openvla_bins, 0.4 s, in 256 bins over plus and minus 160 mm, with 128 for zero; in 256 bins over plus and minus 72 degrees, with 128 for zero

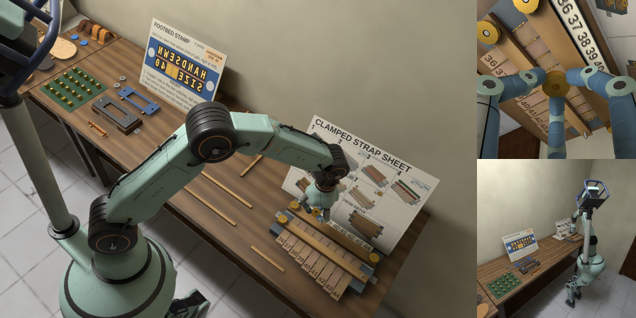R 243 164 1143, 1 62 79, 97 18 -15, 24, tips 0 -20 146, 17 10 145, -17 10 145. Base. Camera 1954, 0 -61 -79

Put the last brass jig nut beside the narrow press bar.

150 154 114 127 80 66 16 128 128 128 128 128 128 128 128 128 128 128 128
